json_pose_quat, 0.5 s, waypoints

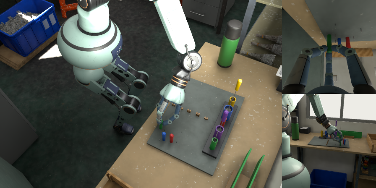R 373 -415 64, -25 -66 -71, 68 -64 36, 11, tips 0 -13 146, 12 8 147, -11 6 146. Base. Camera 498 -890 905, -23 55 -80, 96 28 -8
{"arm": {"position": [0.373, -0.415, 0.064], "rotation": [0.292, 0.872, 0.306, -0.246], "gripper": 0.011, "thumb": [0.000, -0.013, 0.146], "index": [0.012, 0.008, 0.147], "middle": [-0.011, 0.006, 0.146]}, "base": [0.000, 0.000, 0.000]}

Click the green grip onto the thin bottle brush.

{"arm": {"position": [0.373, -0.415, 0.094], "gripper": 0.000, "thumb": [0.000, -0.005, 0.143], "index": [0.001, 0.001, 0.141], "middle": [-0.003, 0.002, 0.141]}}
